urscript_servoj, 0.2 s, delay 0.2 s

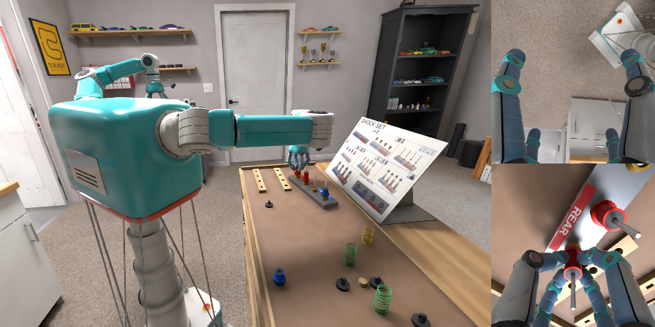R joints 67 62 -66 83 -93 86 85, 520 -359 939, -1 -1 -100, -63 77 0, 18, tips 0 -16 123, 15 0 122, 0 16 123, -16 0 122. L joints 97 86 -65 114 -63 103 -37, 368 328 1179, -1 0 -100, 0 -100 0, 126, tips 0 73 123, 73 0 123, 0 -73 123, -73 0 123. Torso joints 470. Base. Camera -344 -677 1327, 77 52 -37, 55 -83 -4
servoj([1.1773, 1.0865, -1.1432, 1.4568, -1.6242, 1.4988, 1.4881]) # right
rq_move(218) # right
set_thumb([0.000, -0.016, 0.123]) # right
set_index([0.015, 0.000, 0.122]) # right
set_middle([0.000, 0.016, 0.123]) # right
set_ring([-0.016, 0.000, 0.122]) # right
servoj([1.6851, 1.4942, -1.1352, 1.9815, -1.0974, 1.8037, -0.6378]) # left
rq_move(0) # left
set_thumb([0.000, 0.073, 0.123]) # left
set_index([0.073, 0.000, 0.123]) # left
set_middle([0.000, -0.073, 0.123]) # left
set_ring([-0.073, 0.000, 0.123]) # left
set_torso([0.470])
set_base([0.000, 0.000, 0.0000])

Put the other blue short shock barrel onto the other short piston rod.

servoj([1.2410, 1.1132, -1.1170, 1.4691, -1.5813, 1.5761, 1.4945]) # right
rq_move(186) # right
set_thumb([0.000, -0.024, 0.123]) # right
set_index([0.023, 0.000, 0.122]) # right
set_middle([0.000, 0.024, 0.123]) # right
set_ring([-0.024, 0.000, 0.122]) # right
